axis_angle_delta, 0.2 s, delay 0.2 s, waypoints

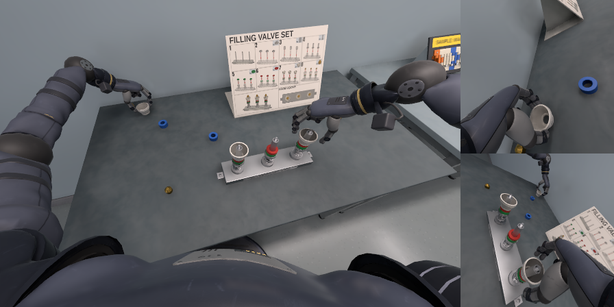R 448 -216 140, 0 0 -100, 51 86 0, 66, tips 15 6 124, 24 87 125, 6 87 126, -10 41 64, -22 39 59. L 657 424 41, 0 0 -100, -76 65 0, 47, tips 15 -14 124, 24 -77 125, 6 -76 125, -10 -41 57, -21 -41 52. Base. Camera 121 4 503, 55 3 -83, 6 -100 0

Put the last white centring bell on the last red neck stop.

right position: 0.0 -0.1 1.1; rotation: -0.76 0.65 -0.02 0.6; gripper: 6.6; thumb: 0.0 0.0 0.0; index: 0.0 0.0 0.0; middle: 0.0 0.1 0.0; ring: 0.0 0.0 0.2; little: 0.0 0.0 0.0
left position: -1.1 -2.4 2.0; rotation: -0.16 0.06 0.99 0.2; gripper: 3.3; thumb: 0.1 -1.4 -0.2; index: -0.1 0.8 -0.1; middle: 0.0 0.7 -0.1; ring: 0.0 0.0 0.0; little: 0.0 0.0 0.0
base: 0.0 0.0 0.0
